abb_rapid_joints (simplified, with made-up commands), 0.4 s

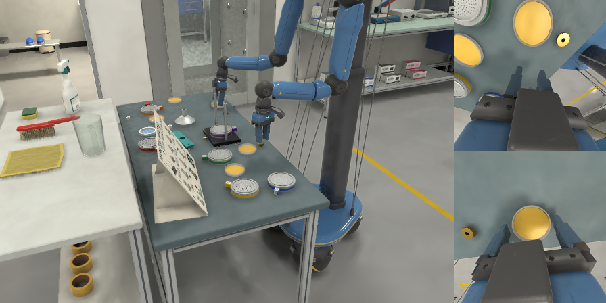R joints 42 6 81 8 -79 -44, 412 -475 32, 20 0 -98, 1 -100 0, 93. L joints -6 -3 102 0 -99 -61, 420 178 88, 1 0 -100, -92 -40 -1, 34. Torso joints 779. Base. Camera 1031 1500 822, -28 -83 -48, -94 33 -2
T_ROB_R: MoveAbsJ [42.2,5.6,81.3,8.1,-78.5,-43.6], v10, fine, tool0;
T_ROB_R: g_MoveTo 92.9;
T_ROB_L: MoveAbsJ [-6.2,-2.6,101.6,0.1,-98.5,-60.5], v10, fine, tool0;
T_ROB_L: g_MoveTo 33.9;
Set_torso [778.8];
Set_base [0.0,0.0,0.0];

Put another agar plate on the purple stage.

T_ROB_R: MoveAbsJ [42.0,5.9,78.8,7.6,-76.2,-43.6], v30, fine, tool0;
T_ROB_R: g_MoveTo 89.9;
Set_base [0.1,-0.1,0.0];
